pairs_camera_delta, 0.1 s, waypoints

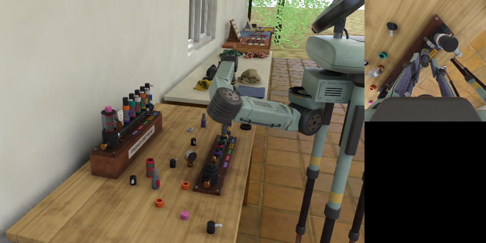R 195 -17 1450, -2 93 37, 91 -14 40, 25. Base. Camera 1459, 2 -93 -36

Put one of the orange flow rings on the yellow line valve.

position x=-4 y=-24 z=-18 rotation rx=+0.0 ry=+0.0 rz=+0.2 grip=+21 | base forward=+0 left=+0 turn_left=+0.0
